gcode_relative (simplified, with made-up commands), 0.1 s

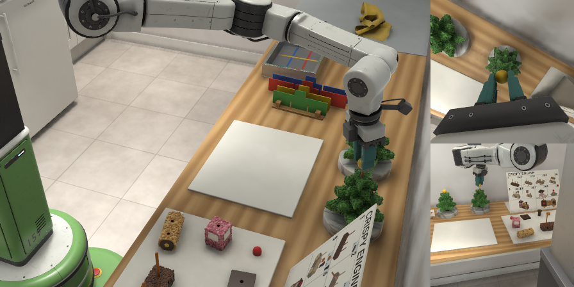R 949 118 211, 13 11 -99, 59 -80 -1, 26. Base. Camera 972 -904 971, -29 75 -60, 93 36 0

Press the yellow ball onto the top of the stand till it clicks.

G91 G1 X0.6 Y-0.4 Z-0.8 A0.0 B0.0 C0.0 S1.2
